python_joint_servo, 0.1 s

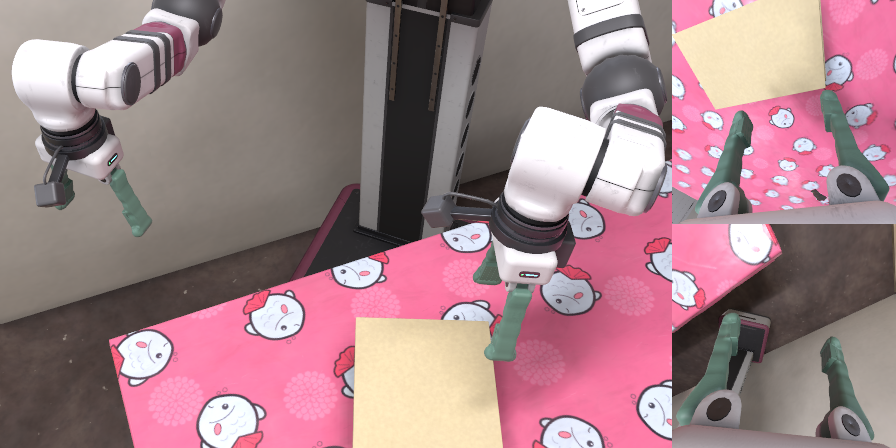R joints 53 6 63 11 -113 13, 562 -212 150, 0 0 -100, 0 -100 0, 100. L joints 48 34 67 -145 110 -66, 549 281 196, 11 -5 -99, -92 -37 -9, 86. Torso joints 756. Camera 1018 301 841, -60 -26 -76, -39 92 0
right.servo_j([0.920, 0.113, 1.099, 0.200, -1.976, 0.231])
right.gripper.move(0.100)
left.servo_j([0.835, 0.595, 1.173, -2.538, 1.920, -1.148])
left.gripper.move(0.086)
torso.move(0.756)

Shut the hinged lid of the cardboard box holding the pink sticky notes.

left.gripper.move(0.100)
